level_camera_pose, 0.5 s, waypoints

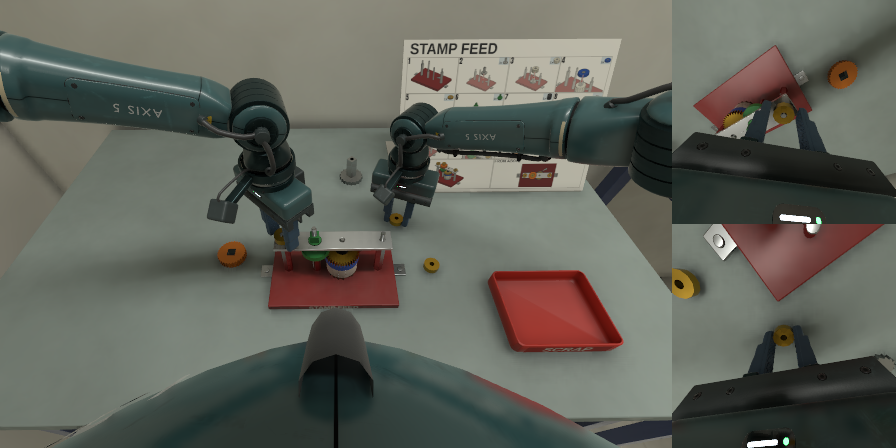R 124 494 435, 1 100 0, -93 0 36, 26. L -85 402 317, 0 100 0, -72 0 70, 36. Base. Head 0 50. Camera 512, 0 76 64, 100 0 0
R531624359501600500407500536026 L479600329500600500428500570036 B500500500 E500500

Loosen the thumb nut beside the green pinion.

R531624359501600500407500536036 L479600329500600500428500570016
